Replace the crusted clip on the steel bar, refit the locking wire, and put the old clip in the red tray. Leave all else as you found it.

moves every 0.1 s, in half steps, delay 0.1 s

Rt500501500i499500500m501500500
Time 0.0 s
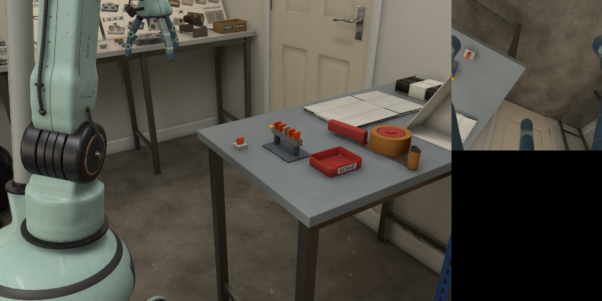C526 R453560523500600500448500585142t500418647i571541647m429541647e440493437

R506502501500502500500t500512500i490494500m510494500
R514506501500506500500
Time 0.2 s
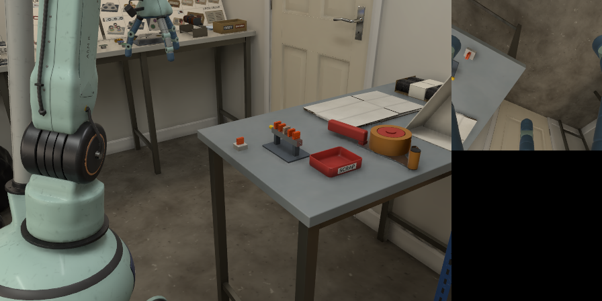C526 R453560523500600500448500586142t500419647i570541647m430541647e440493437

R532512502500512500500t500511499i491495499m509495499
R550516502500520500500t500507499i491495499m509495499
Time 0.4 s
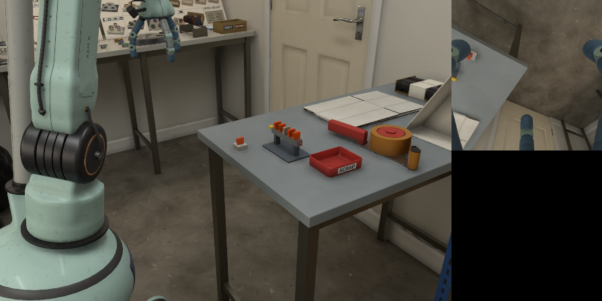C526 R455561523500600500451500587126t500429647i561535647m439535647e440493437

R562520502500524500500t500506500i490495500m510495500
R569526502500526500500t500505500i490494500m510494500
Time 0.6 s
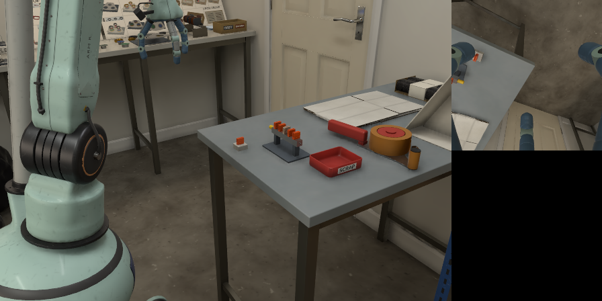C526 R461563523499600500458500591116t500433646i557533646m443533646e441493438

R570528504499528498500t500506500i489494500m511494500
R572526503501530497500t500507500i490494500m510494500
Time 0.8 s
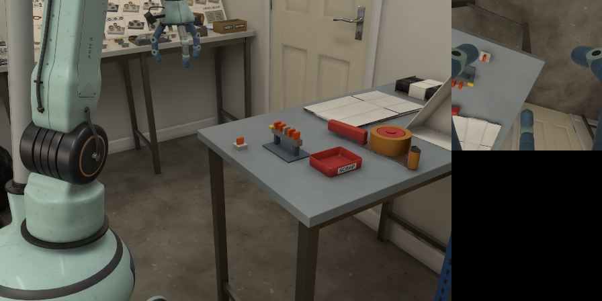C526 R469566523499600500468500595104t500437647i551529647m449529647e443494440

R572524503502528499500t500508500i490494500m510494500
R574526501500528500500t500508500i490494500m510494500
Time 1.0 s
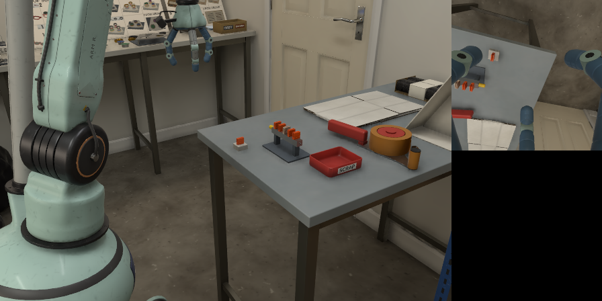C526 R477569524499600500479500598092t500441646i544526647m456526647e445495443

R572528503499528498500t500508500i490494500m510494500
R572526503499528498500t500509500i490494500m510494500
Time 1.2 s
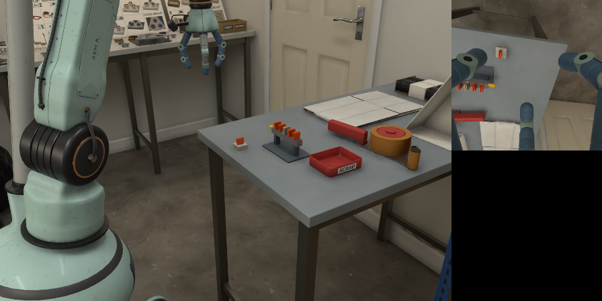C526 R485572524499600500489500599079t500446646i539522647m461522647e447497446

R572524503501528497500t500510500i490494500m510494500
R572526503501528497500t500512500i490494500m510494500
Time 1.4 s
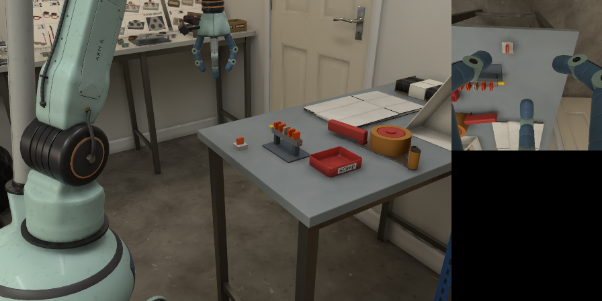C526 R493575524499600500500500600067t500452647i533519647m467519647e450499449

R572526503500528500500t500512500i489494500m511494500
R572526503500528500500t500512500i489494500m511494500
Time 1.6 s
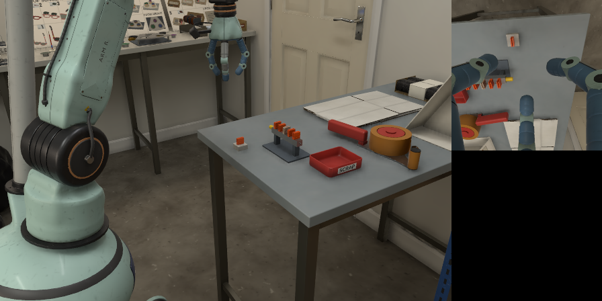C526 R501577524499600500511500599053t500459647i527516647m473516647e454501452

R572528503501528497500t500512500i494496500m506496500
R570528504501526497500t500512500i495497500m505497500
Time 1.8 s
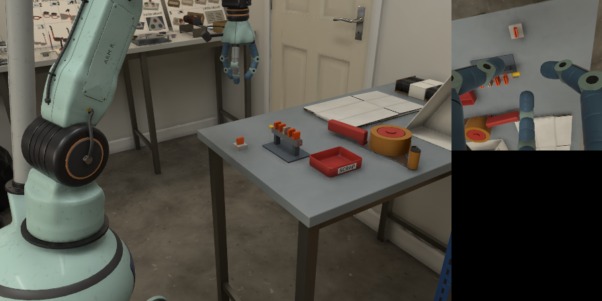C526 R509580525499600500521500598039t500466647i521512647m479512647e458504455

R570530504499526498500t500512500i497498500m503498500
R569536502499526498500t500503498i493496497m507496497
